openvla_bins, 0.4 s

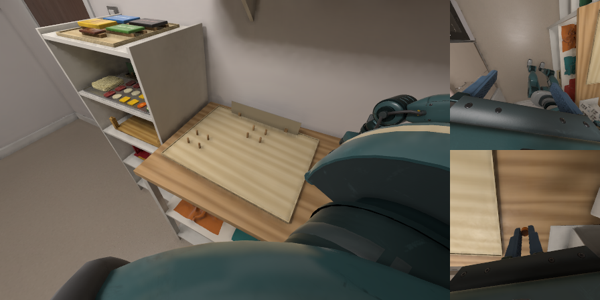R 385 56 545, 0 70 72, 96 20 -19, 15. L -413 51 51, 0 70 72, 83 -40 39, 110. Base. Head -34 46. Camera 565, 0 -70 -72

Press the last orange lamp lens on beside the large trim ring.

200 148 109 128 129 130 19 128 128 128 128 128 128 255 128 128 128 128 128
